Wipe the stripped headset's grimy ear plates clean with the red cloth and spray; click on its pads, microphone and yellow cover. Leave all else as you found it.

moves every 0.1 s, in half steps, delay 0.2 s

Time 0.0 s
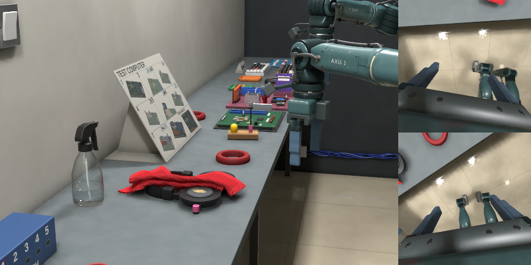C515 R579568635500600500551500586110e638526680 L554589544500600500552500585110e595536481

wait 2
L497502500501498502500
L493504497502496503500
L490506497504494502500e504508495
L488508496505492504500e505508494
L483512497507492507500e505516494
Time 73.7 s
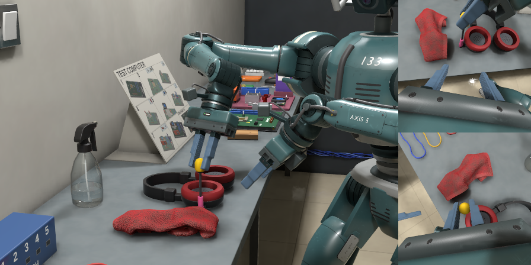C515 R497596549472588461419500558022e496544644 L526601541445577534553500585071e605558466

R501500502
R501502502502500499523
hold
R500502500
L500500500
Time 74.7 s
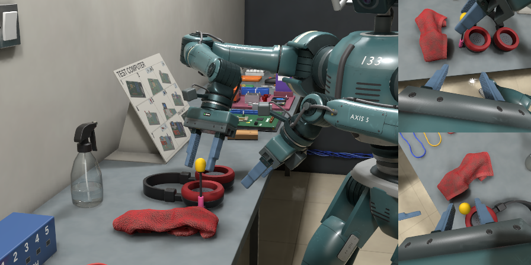C515 R497597549473588461419500558045e496544644 L526601541445577534553500585071e605558466

R532426546
R539424555500500500535
R539436555
R534452547
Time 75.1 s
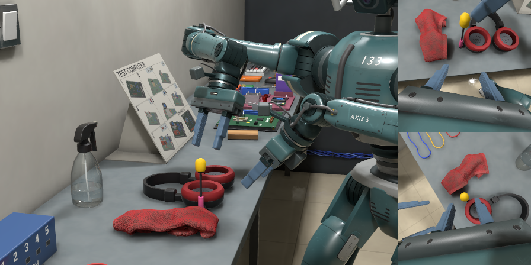C515 R502584557472588461419500558045e498539650 L526601541445577534553500585071e605558466

R520474528
hold
hold
hold
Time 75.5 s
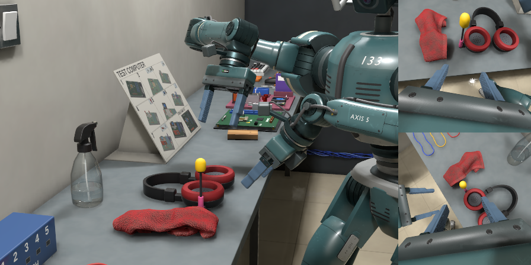C515 R508575565472588461419500558078e500535658 L526601541445577534553500585071e605558466

hold
hold
hold
hold
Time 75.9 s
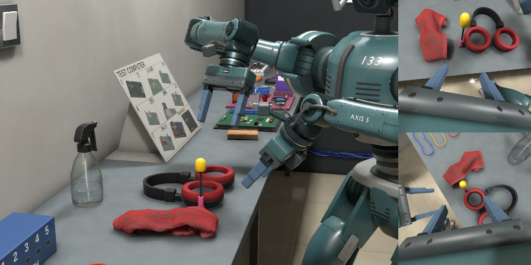C515 R508576565472588461419500558080e500535658 L526601541445577534553500585071e605558466

hold
hold
hold
hold
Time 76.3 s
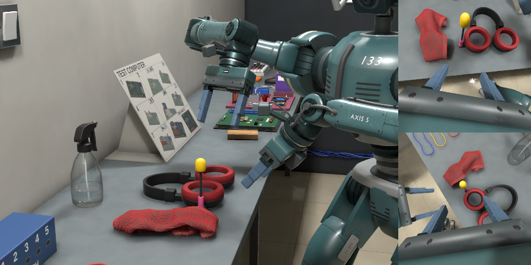C515 R507576565472588461419500558080e500535658 L526601541445577534553500585071e605558466

done
